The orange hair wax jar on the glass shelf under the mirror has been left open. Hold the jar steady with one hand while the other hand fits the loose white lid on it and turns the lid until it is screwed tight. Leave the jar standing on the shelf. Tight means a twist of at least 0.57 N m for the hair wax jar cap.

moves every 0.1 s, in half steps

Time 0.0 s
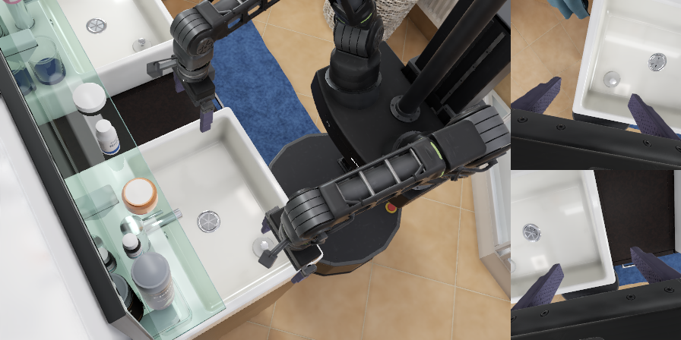C565 R488744399500600500450500587110e557671449 L538745313500600500450500586110e615671349

R502498501 L502498501
R502492501 L502492501
R502478501e499484498 L502480501e498484499
R502464501e499466498 L502464501e498466499
R502456501e498458499 L502456501e498458501
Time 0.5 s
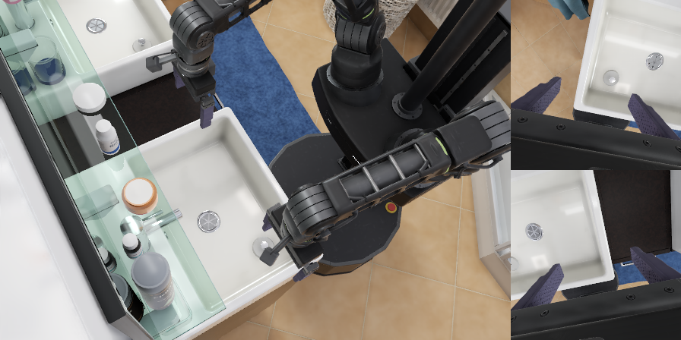C565 R488739399500600500450500587110e557667449 L538739313500600500450500586110e615667349

R502460499e498460499 L502460501e496460501
R500470500e497468497 L500470500e496468499
hold
L502498501
hold
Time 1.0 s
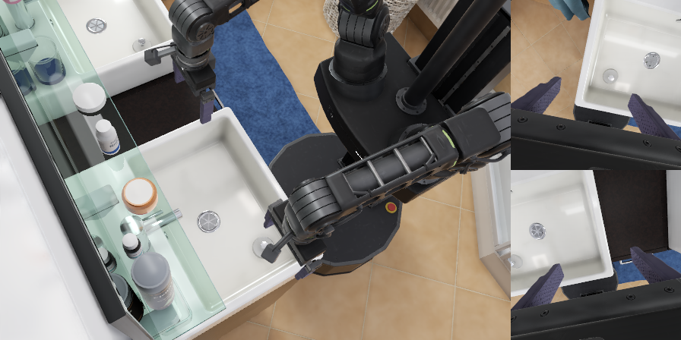C565 R488734399500600500450500587110e557661449 L538734313500600500450500586110e614661349

hold
hold
R498492501499500502468 L495494504498502507468
R493486498497500505500 L483488507496506514500
R486476494495500510500 L471478513492510528500
R476466489492500515500 L457472517489514539500
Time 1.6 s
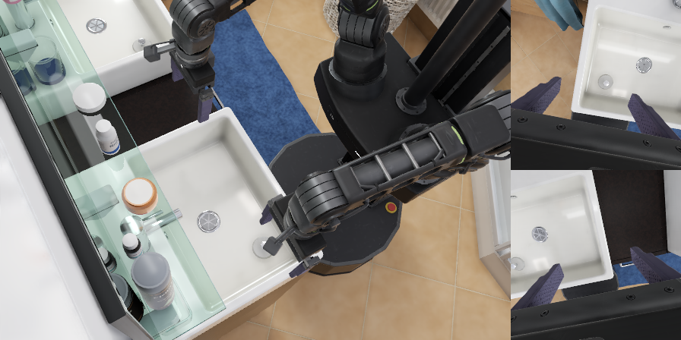C565 R486731398496600498450500587110e557660450 L534732315489599497454497589110e619658350

R469456487489500518500 L450466521486518544500
R462450484487500521500 L444462523487518546500
R457444482486500523500 L444460523485518548500
R458442479487502525500 L445460525486518550500
R459442481487502525500 L445458525486518550500
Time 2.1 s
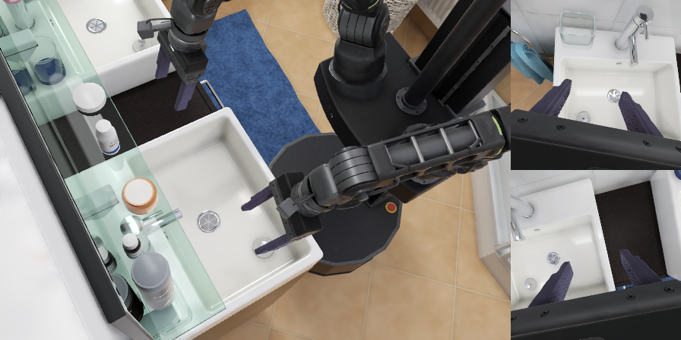C565 R475717393477596487451500587078e559659452 L519723321447584490472493596078e636655350

R457442484487500525500 L445456525486518550500
R457442484486500523500 L444456528486516550500
R457442482486500523500 L445454525484512551500
R457442482487500525500 L445452525484508551500
R459442483487502525500 L447452526484504551500
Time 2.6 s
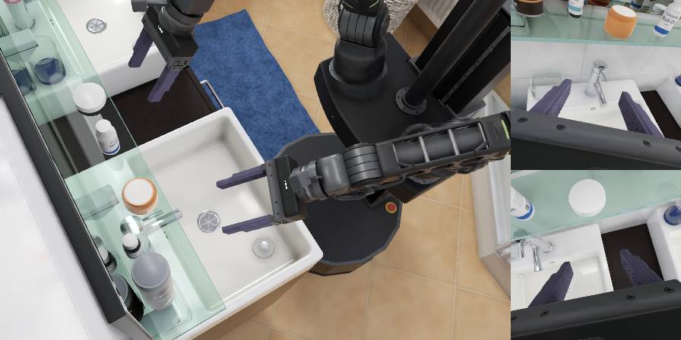C565 R463702388456587475451500587078e560658453 L503711327414550490487498599078e642654349

R466450485487502521500 L455458524488496543500
R471458488489500518500 L462464520490490536500
R474460489491500517500 L465464517490486535500
R474460489492500515500 L465464515492480536500
R476462491492500515500 L465464515492476536500
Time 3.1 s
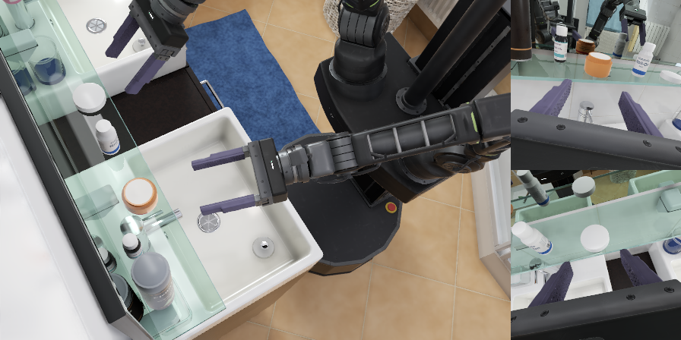C565 R455691385444576469451500587078e561658454 L492701332404518479479502598078e633654355

R483472493493500512500 L474470510494480527500
R493482496496500507500 L486480508497486518500
R498490499 L495490504499494511500
L501496502
hold
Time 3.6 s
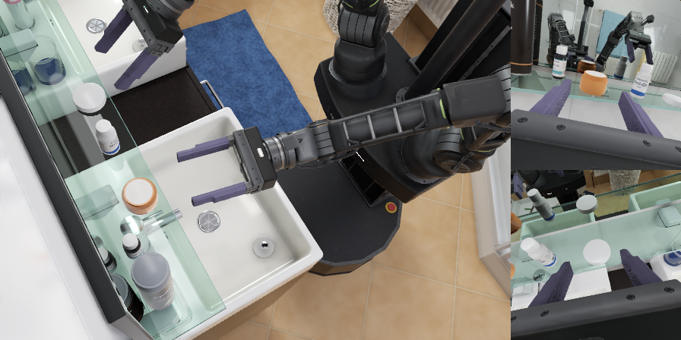C565 R451686384438571466451500587078e561658454 L487696334406500466466500594078e625654360

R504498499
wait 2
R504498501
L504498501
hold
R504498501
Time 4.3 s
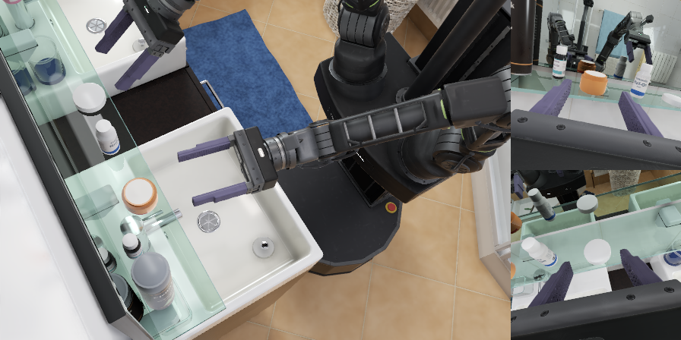C565 R451686383438571466451500587078e561658454 L487696334406500467467500594078e625654360

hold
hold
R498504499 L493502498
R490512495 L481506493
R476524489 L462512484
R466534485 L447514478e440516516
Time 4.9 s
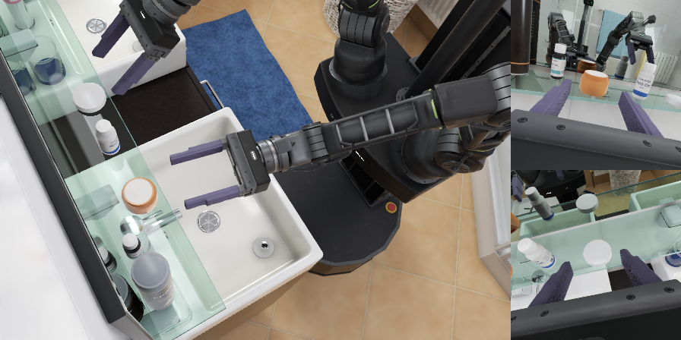C565 R449689382438571466451500587078e559659452 L482698332406500467467500594078e620655361

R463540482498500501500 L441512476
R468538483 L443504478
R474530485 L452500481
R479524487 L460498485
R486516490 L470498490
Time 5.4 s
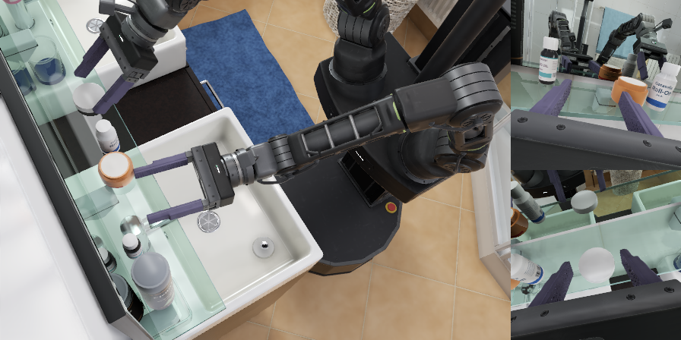C565 R439699377438571465451500587078e552664446 L467700326406500467467500594078e606661363

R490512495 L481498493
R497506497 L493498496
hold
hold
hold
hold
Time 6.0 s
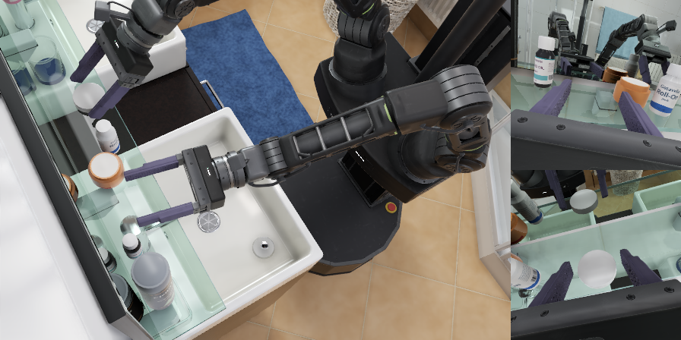C565 R438701376438571465451500587078e551665445 L464700325406500467467500594078e603662363

L503496503500504500489
L506494506499510498500
L509490510501520496500
L510490514502528493500
L507490517502532493500
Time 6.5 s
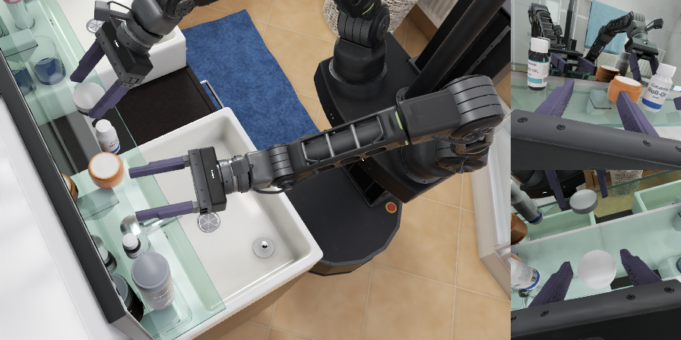C565 R438701376438571465451500587078e551665445 L465698327402503479479500598067e608661356

L501492518500534494500
L496494516498534494500
L494496514499532496500
L490496514501530496500
L488498514500530494500
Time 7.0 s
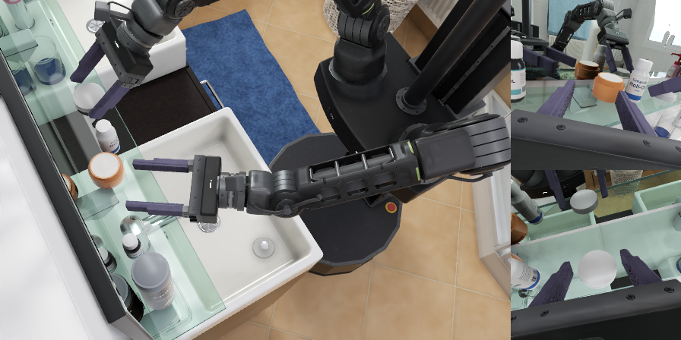C565 R438701376438571465451500587078e551665445 L463697332401508509509501600067e610666341

L490498514499532496500
L490500514499532496500
L490502514498530494500
L490502516498528494500
L493500512501522496500
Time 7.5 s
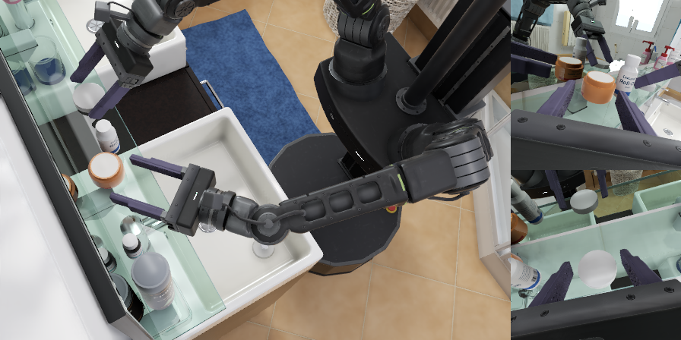C565 R438701376438571465451500587078e551665445 L460697334407512533534501594067e602674337

L498500507501514498500
L501498504500506500500
hold
hold
hold
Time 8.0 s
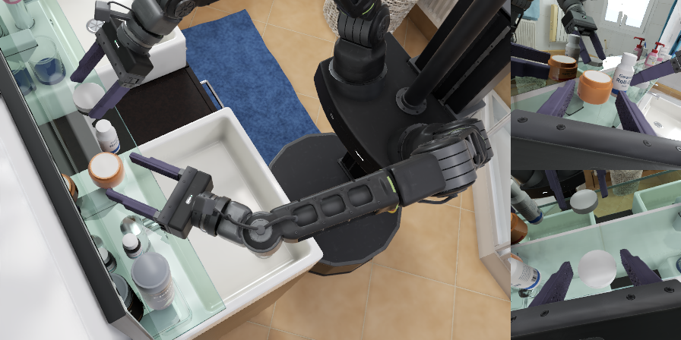C565 R438701376438571465451500587078e551665445 L459698336410514542542500591067e599677337

L495500504
L487502506
L482504510
L483504512
L483502512
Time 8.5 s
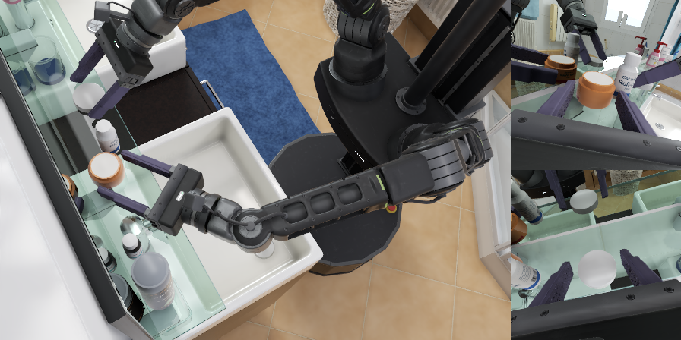C565 R438701376438571465451500587078e551665445 L454699338410514542542500591067e596679338

L486500508
L493500504500500500500
hold
hold
L504498499500500500485
hold
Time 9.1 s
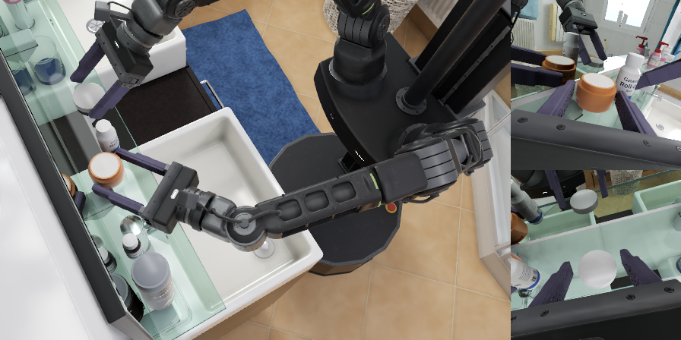C565 R438701376438571465451500587078e551665445 L452699339410514542542500591067e593681338

hold
hold
hold
hold
L504496501
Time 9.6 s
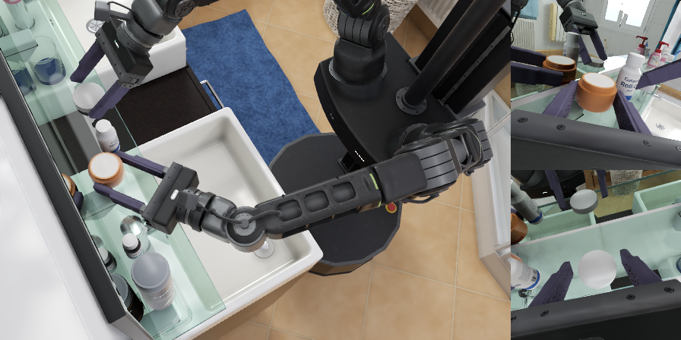C565 R438701376438571465451500587078e551665445 L452699338410514542542500591058e593681338

L510494499500496500500
L515490495500492500500
L519490492501486502500
L520492492499480502500
L520494492498478501500
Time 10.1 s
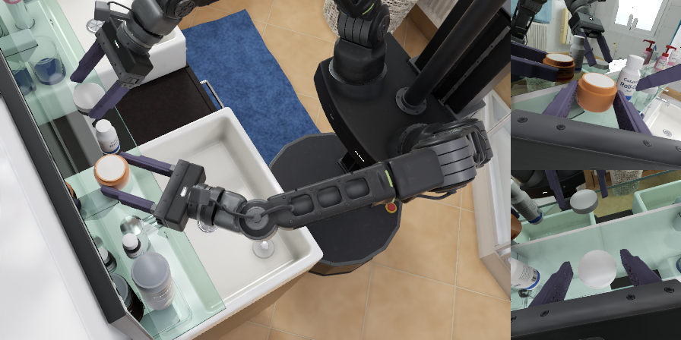C565 R438701376438571465451500587078e551665445 L456698337406513532532500595058e600675338

L519496492500478500500
L517498493500478500500
L517498495500478500500
L515498495500480500500
L513502496500482500500
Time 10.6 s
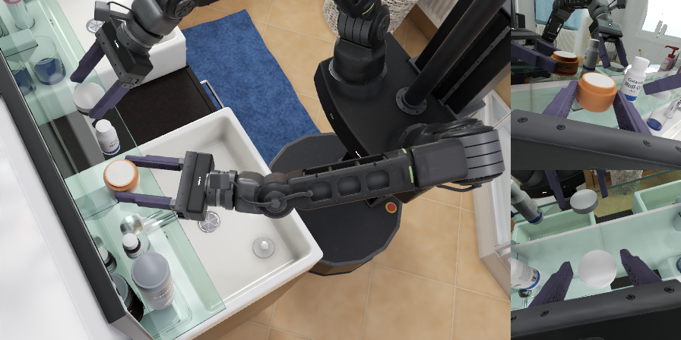C565 R438701376438571465451500587078e551665445 L460698334402514512512500599058e608668339

L510506499500488500500
L508506500500492500520
L506502498
hold
hold
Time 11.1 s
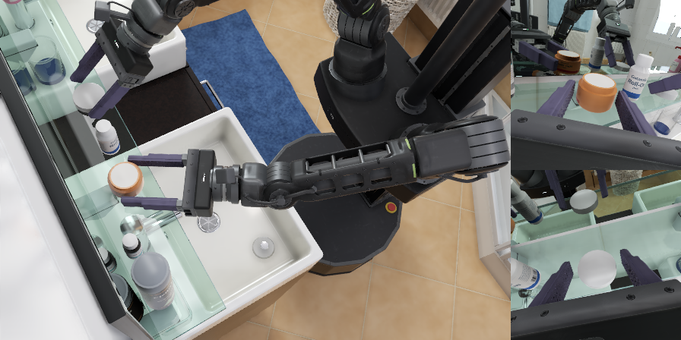C565 R438701376438571465451500587078e551665445 L461699334401514505506500600067e609666342

hold
hold
hold
L499500502501496502500
L497500503499490504500
L492498502499484509500
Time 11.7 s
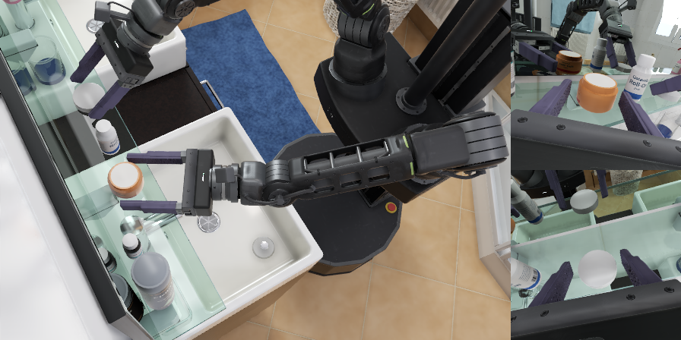C565 R438701376438571465451500587078e551665445 L461699334401512502502500600078e608665345

L491500499500478513500
L491500497500476513500
L491498497498476513500
L493498498499480511500
L498500499500486506500
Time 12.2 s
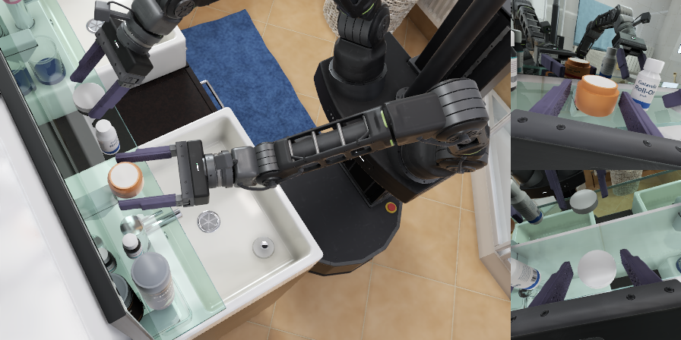C565 R438701376438571465451500587078e551665445 L457700333402501483483500598078e601664359

L501498498499492504500
hold
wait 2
R502498501500500500470 L502498501500500500470
hold
hold
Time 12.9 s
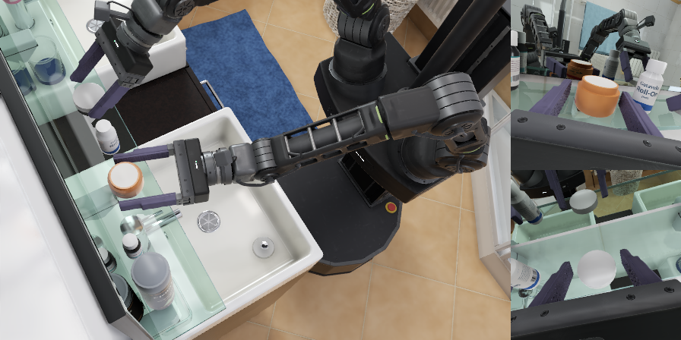C565 R438701377438571465451500587078e551665445 L457700333402500479479500598078e600665361

hold
hold
hold
hold
hold
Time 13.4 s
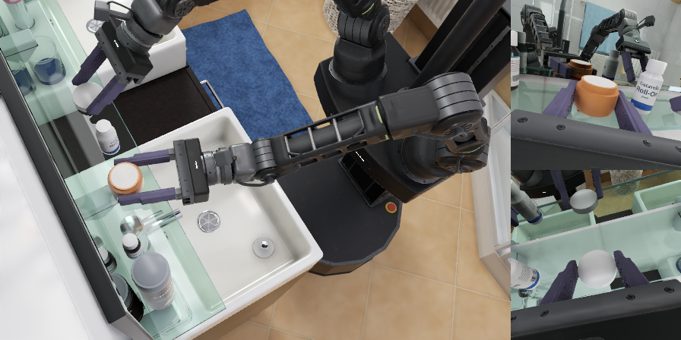C565 R438701377438571465451500587059e551665445 L457700333402500479479500598059e600665361

R507490502 L506492500
R511478503 L513482502
R524472511 L529476506
R545472524 L552482511
R567478536 L572486516
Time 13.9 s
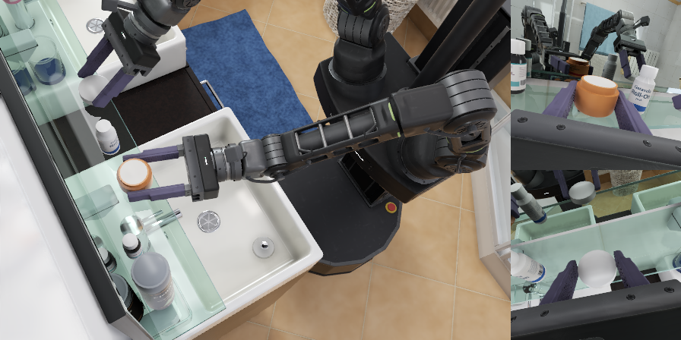C565 R441697378438571465451500587059e555661449 L461697334402500479479500598058e607661361

R584484543 L587492519
R596496540502498499500 L594500521500502500500
R601508524501494498500 L594508526500504500500
R601522501501488498500 L585524533500510500500
R598534479501484498500 L571546541500518500500
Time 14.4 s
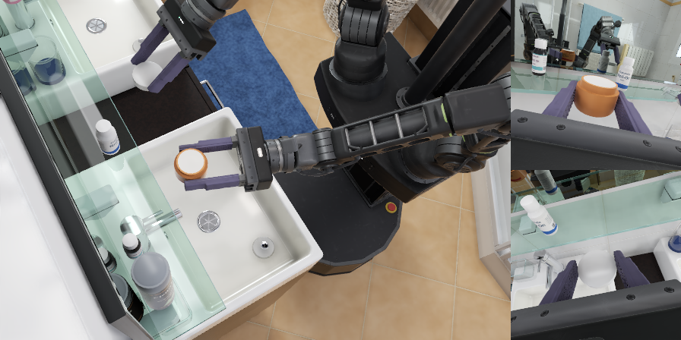C565 R468696387440570462447500585059e571654470 L488698341401500483483500599058e627654357

R595540463502482499500 L556562548500524500500
R592544458502480499500 L545572551500528500500
R592544458499480498500 L542578554500530500500
R592542459499480498500 L542580554500532500500
R592542459500480500500 L542578556500532500500
